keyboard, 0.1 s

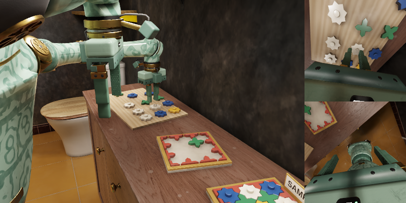R -86 169 457, 0 100 0, -4 0 -100, 110. L -7 356 963, 0 100 0, 80 0 60, 22. Base. Camera 1169, -1 36 93, 100 3 0

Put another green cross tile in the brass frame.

L> a5 f2 w11 q2
